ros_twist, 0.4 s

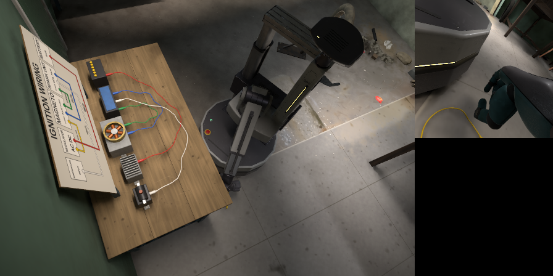R 351 229 184, -4 -8 -100, -83 56 -1, 3, tips 17 33 104, 18 65 105, 6 36 86, -9 31 79, -18 32 70. Base. Camera 977 204 2019, -38 -18 -91, -66 74 14

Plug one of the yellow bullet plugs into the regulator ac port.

twist: {linear: {x: -0.003, y: 0.002, z: -0.095}, angular: {x: 0.00, y: 0.00, z: 0.00}}
gripper: {position: 0.003}
thumb: {thumb_x: 0.000, thumb_y: 0.000, thumb_z: 0.000}
index: {index_x: 0.000, index_y: 0.000, index_z: 0.000}
middle: {middle_x: 0.000, middle_y: 0.000, middle_z: 0.000}
ring: {ring_x: 0.000, ring_y: 0.000, ring_z: 0.000}
little: {little_x: 0.000, little_y: 0.000, little_z: 0.000}
cmd_vel: {linear: {x: 0.000, y: 0.000}, angular: {z: 0.000}}
